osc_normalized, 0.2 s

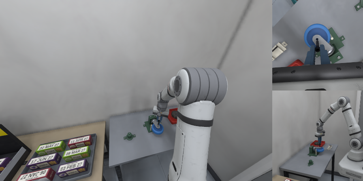R 502 -56 167, 0 1 -100, 38 92 1, 12. Camera 14 146 744, 86 -3 -52, -4 -100 0

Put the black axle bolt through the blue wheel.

[-0.006, 0.000, -0.028, 0.000, 0.000, 0.000, 1.00]
